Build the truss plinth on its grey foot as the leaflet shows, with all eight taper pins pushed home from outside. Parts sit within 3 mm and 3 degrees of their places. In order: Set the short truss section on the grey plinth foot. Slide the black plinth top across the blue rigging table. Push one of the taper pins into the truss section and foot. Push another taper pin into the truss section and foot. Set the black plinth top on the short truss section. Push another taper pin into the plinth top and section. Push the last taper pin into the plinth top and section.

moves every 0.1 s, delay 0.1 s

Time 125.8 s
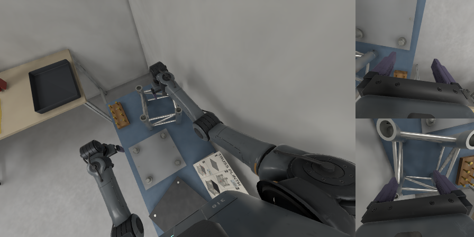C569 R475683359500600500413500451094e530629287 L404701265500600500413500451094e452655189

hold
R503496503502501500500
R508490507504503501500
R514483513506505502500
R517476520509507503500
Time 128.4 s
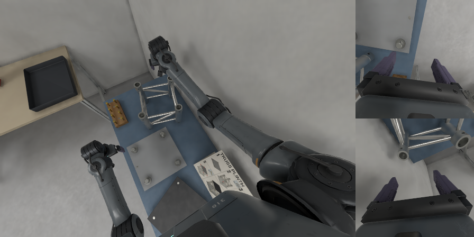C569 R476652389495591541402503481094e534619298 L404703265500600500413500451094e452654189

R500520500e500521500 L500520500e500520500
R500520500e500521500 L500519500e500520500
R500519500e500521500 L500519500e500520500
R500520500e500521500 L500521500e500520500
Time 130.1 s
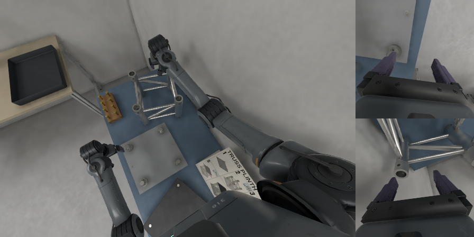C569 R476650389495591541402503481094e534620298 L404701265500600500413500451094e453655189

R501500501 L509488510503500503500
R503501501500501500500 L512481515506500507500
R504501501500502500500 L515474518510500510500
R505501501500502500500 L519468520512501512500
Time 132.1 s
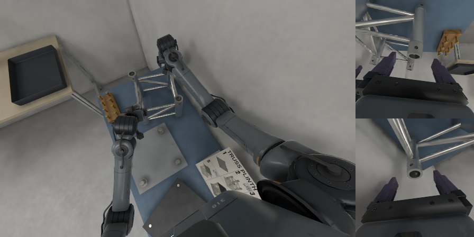C569 R486653393499592539400500496094e538622299 L444655317485577562403500476094e444651201

hold
hold
L500501500
hold
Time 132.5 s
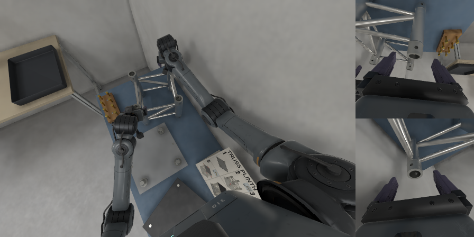C569 R486653393499592539400500496094e538622299 L444655317485577562403500476094e444651201

hold
R500507503500501501500 L498506505501501500500
R500515506 L497512510
R500522509 L497518514
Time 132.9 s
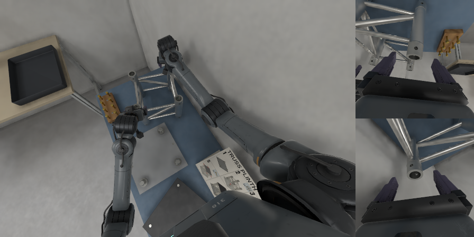C569 R487656394499592539400500497094e538622299 L443657319485576563403500477094e444651201

R499525511499500500500 L496521518500500501500
R499525510 L496520517
R499521509 L496517514
R500517507 L498514511
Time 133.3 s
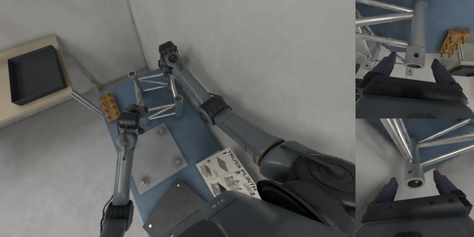C569 R486666398499592538400500497094e535619300 L442666326484576563403499476094e444650204

R501511505 L499510508
R500505503 L499505504
hold
hold
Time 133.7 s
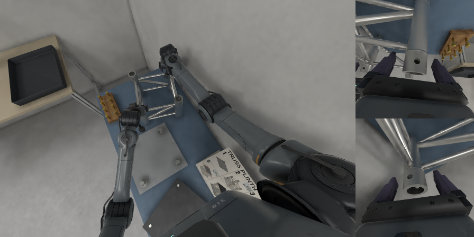C569 R486670400499592538400500497094e534616301 L441669329485576563403500477094e444649207

hold
R500500500500500500460 L500500500500500500460
R500500500500500500460 L500500500500500500460
R500500500500500500460 L500500500500500500460
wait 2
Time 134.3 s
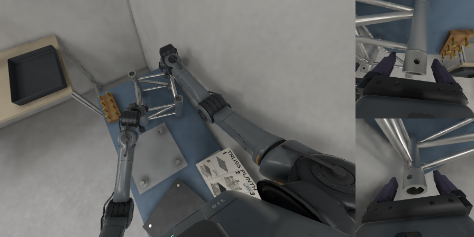C569 R486670400499592538400500497094e534616301 L441669329485576563403500477093e444649207

R500500500500500500460 L500500500500500500460
R500500500500500500460 L500500500500500500460
R500500500500500500460 L500500500500500500460
R500500500500500500460 L500500500500500500490
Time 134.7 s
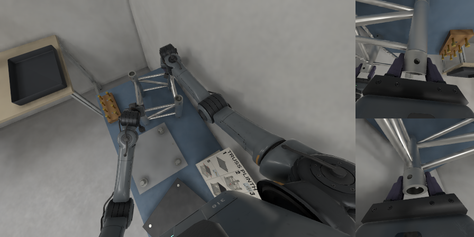C569 R486670400499592538400500497054e534616301 L441669329485576563403500477053e444649207

R500500499500500500490 L500500500500500500490
R500500499500500500490 L500499500500500500490
R500495499500500500490 L500495500
R500490499 L500489500
R500482501501500500500 L500482500
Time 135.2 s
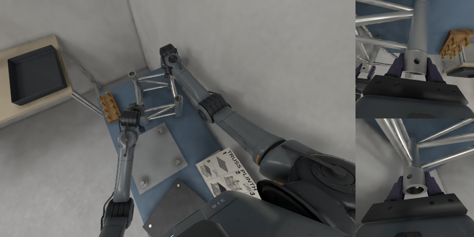C569 R486670400499593538400499498051e534616301 L441669329485577562403500477053e444649207

R499474504 L499475503
R498467505 L499465504
R498461504 L500462503
R499462503 L500464502
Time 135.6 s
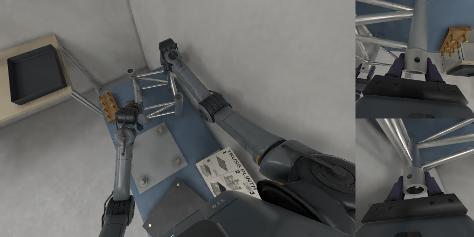C569 R486662399498593537400499497051e534616302 L441660329485577562403499476052e444648210

R499467502 L499468502
R499472502 L499472502
R499476503 L500477502
R499482502 L500483501
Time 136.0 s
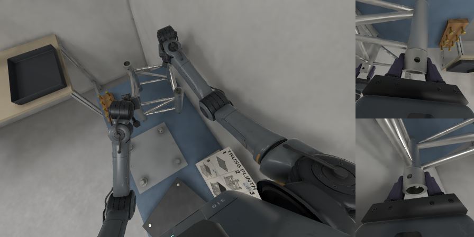C569 R486649399499593538400499497051e535613304 L441648329485577562403499477052e446646214

R499487502 L500487501
R499492502 L500492501
hold
R500496502
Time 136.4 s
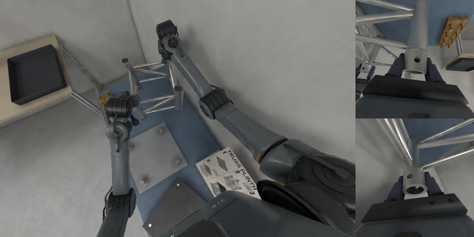C569 R486644399498593538400499497051e534612304 L441643329484577562403499476052e446645216

hold
hold
hold
R499495503 L499495502
R499495504 L499495503
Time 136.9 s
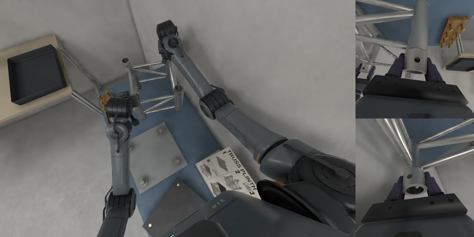C569 R486645399498592538400499497051e535612304 L441643329484577562403499476052e446645216

R499495504 L499495503
R499495503
hold
hold
L500496501501501500500
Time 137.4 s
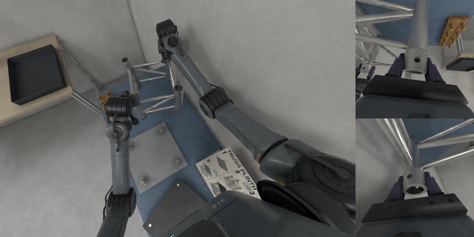C569 R486644400498592538400499497051e534611305 L441643329484577562403499476052e446645216

B495504500
B487510500
B478517500
B469523500
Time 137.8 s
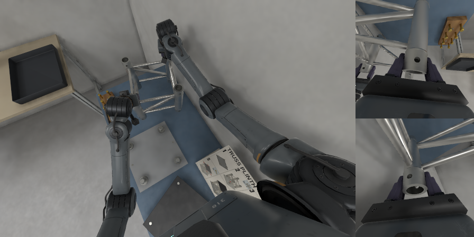C569 R486644401498592539400499497051e534612306 L441643330485576563403500476052e446645218

B462528500
L500496499 B456532500
B452535501
B450538501
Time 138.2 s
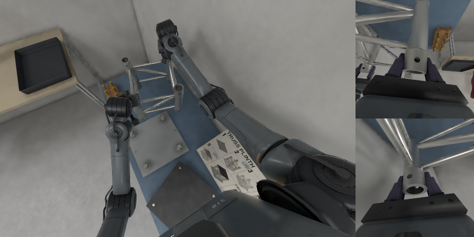C569 R486644400498592538400499497051e535612308 L441643329485576563403500477052e446645220

B449538500
B450537500
B453535500
B457532500
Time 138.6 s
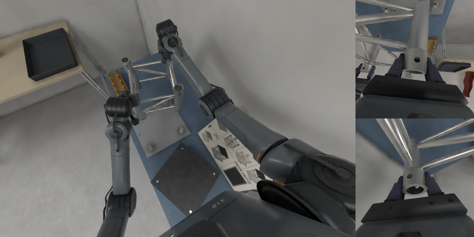C569 R486644400498592538400499497051e535612308 L441643329485577562403499477052e446645220

B462528500
B470523500
B478517500
B487510500
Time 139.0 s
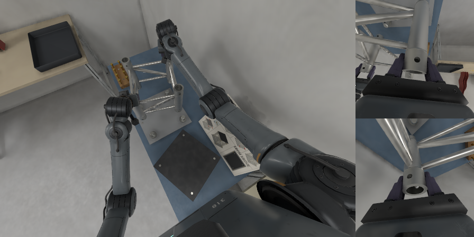C569 R486645400498593538400499497051e534611307 L441643329485577562403499477052e446645218

hold
hold
hold
hold
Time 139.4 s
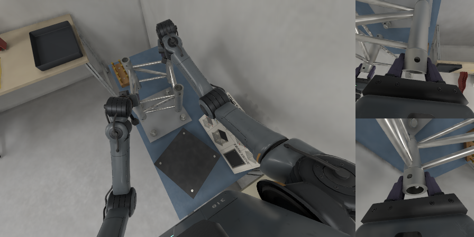C569 R486644400498592538400499497051e534612304 L441643329485576563403500477052e446645216

hold
R499496497501499500500 L502496496501500500500
R498495495501498500500 L505495491501498500500
R495497493500495499500 L508496485500495500500
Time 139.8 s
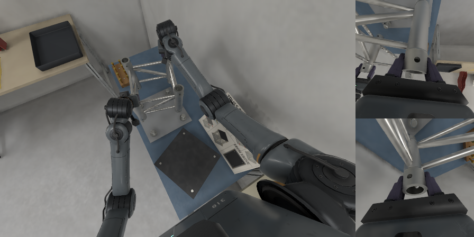C569 R486644399497592538400499496051e535613304 L442643328484576563403499476052e446645215

R491497492500493499500 L511497481500493500500
R489497490501490500500 L515498477501491500500
R488498488501489500500 L518499474501490500500
R488500487501490499500 L518500475500490500500
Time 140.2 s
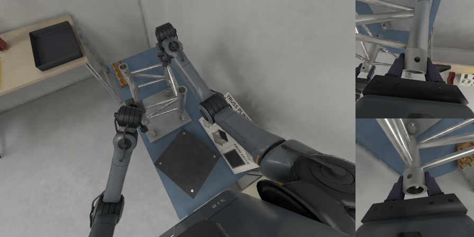C569 R482645394492592538401499483051e535616302 L448643318475576560407499463052e435645211

R489501489501491499500 L516502479500492500500
R493503490501494499500 L511504484500495500500
R497505491 L506506487500498500500
R500505494 L503506493
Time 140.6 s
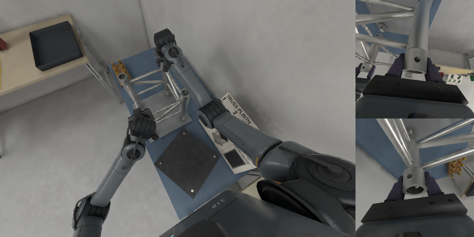C569 R479647388488593536404499471051e534621298 L454646308468576557413500452052e423640210

R500502499501500500500 L502503498
R500499502 L501499501
R499497502 L500498501
hold
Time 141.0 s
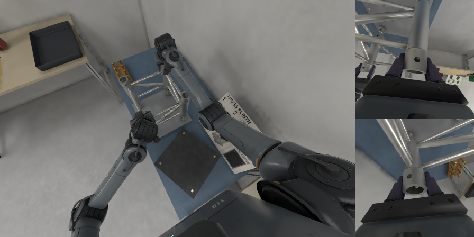C569 R479650387488593536404499470051e535624296 L454649307468576556413500451052e421639209

hold
hold
hold
hold
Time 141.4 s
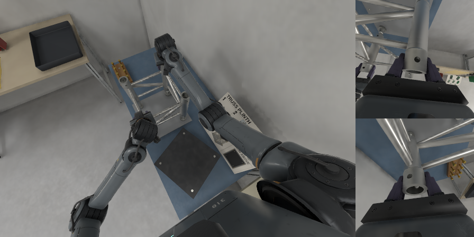C569 R479650387488593536404499470051e535624296 L454649307468576556413500451052e421639209

R500502503 L501503503500501500500
R500509505501500499500 L501510504
R500512503 L501512503
R499511502 L500512501500501500500
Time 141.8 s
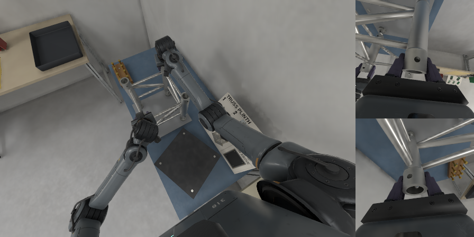C569 R479654388488593536405500470051e535624296 L454653308468576556413500451052e421640208

R499512501 L500512501
R499512502 L500514501
R500511502 L500512501
R499509502 L500510501
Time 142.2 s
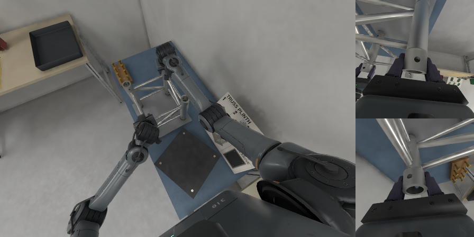C569 R479662388489593536405500470051e535625295 L454660307469577556413500451052e420640206

R499505502 L500506502
R499501502 L500503502
hold
hold
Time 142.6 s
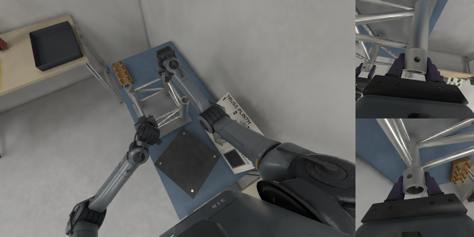C569 R479665388489593536405500470051e536626294 L454663307469576557413500452052e419640205

R499501502501500500540 L500504502500499500540
R499500502501500500540 L500503502500499500540
R500500502501500500540 L500503502500500500540
R499499502501500500540 L500502502500500500540
R500500501500500500536 L499501501500499500534
R501501498 L500499498
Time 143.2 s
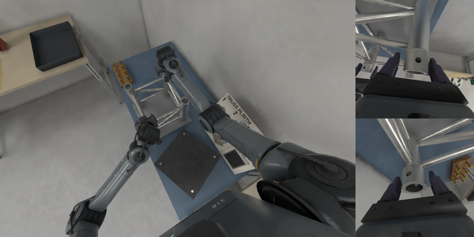C569 R478664388488592537405500470080e536626294 L455663308469576557413500451082e419640205

R502494495 L503494493
R503485493 L506486489
R503476491 L509479484
R503472489 L511476481499500500500
